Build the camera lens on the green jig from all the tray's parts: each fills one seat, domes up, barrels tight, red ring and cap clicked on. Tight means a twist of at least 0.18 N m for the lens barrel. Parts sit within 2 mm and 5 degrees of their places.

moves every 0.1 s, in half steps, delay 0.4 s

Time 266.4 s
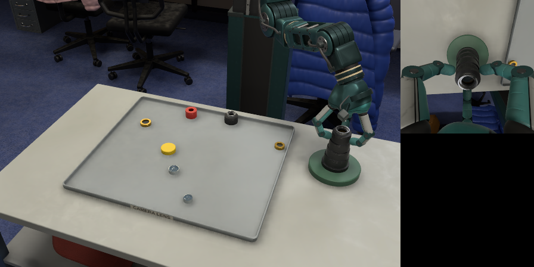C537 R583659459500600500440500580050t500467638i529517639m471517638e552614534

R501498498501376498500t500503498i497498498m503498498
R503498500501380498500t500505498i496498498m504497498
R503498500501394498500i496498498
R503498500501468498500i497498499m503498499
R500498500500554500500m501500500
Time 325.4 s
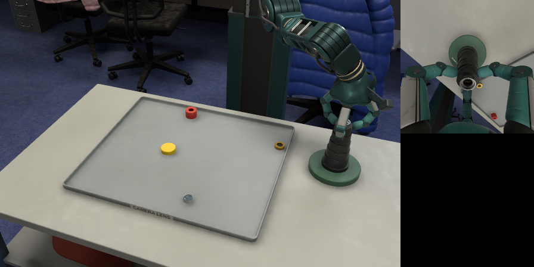C537 R583653458500600500401500483041t500472636i526515635m475515636e550603519

R500500503500616500500t500509495i488493493m513492492
R500498503500616500500
R500498503500616500500t500506497i492495496m509495495
R500498503497616500500t500502499i497498499m503498499
R502498504497608500500t500499500i501500500m499500500
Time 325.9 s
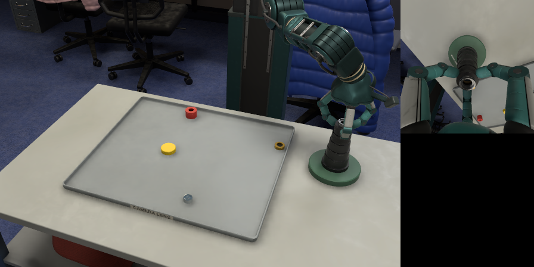C537 R583653458499600500401499484035t500475636i522513635m477513636e551602519

R502498504497570500500t500498500i501501500m499501500
Rt500498500i501501500m498501500
Rt500498500i501501500m497502500
Rt500498500i502501499
R500500500500494500500
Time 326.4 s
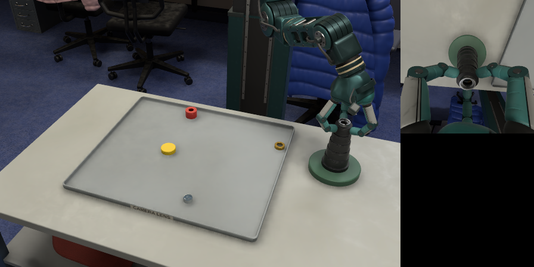C537 R583653458500600501435500576036t500474636i523513635m477513636e551612532

R500500500502458501500
R498500499502416501500
R497500498500392500500
R498500496500386497500t500499500i499500501
R500500497500384497500i500500501
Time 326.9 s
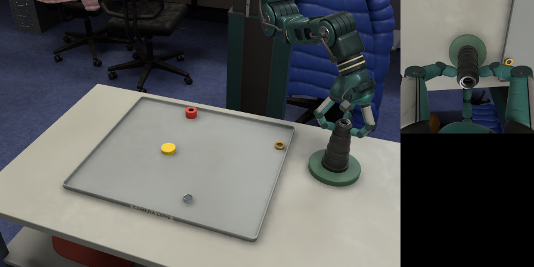C537 R583653459500600500443500582043t500471636i526515635m474515636e552613533

R500498497500384500500t500503500m502499500
R501498498500384500500t500505500i497498501m504498500
R501498498501394498500
R501500498501468498500i496498500m503498500
R500500500500554500500t500500499i498499499m503499499
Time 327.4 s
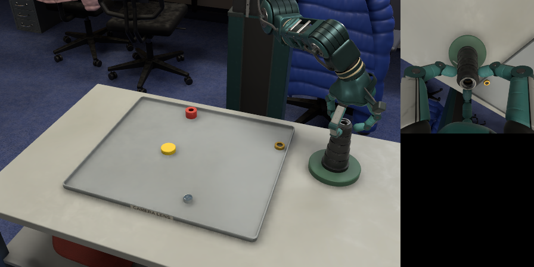C537 R583653458500600500400500507043t500470636i526515635m474515636e550606523

R499500502500604500500t500504497i493496496m509495495
R499500502500616500500t500509494i488493492m514492491
R500500503500618500500t500511494i486492491m515491490
R502498501499616502500t500508496i490494494m512493493
R502498504497616500500t500503499i496498498m505497498
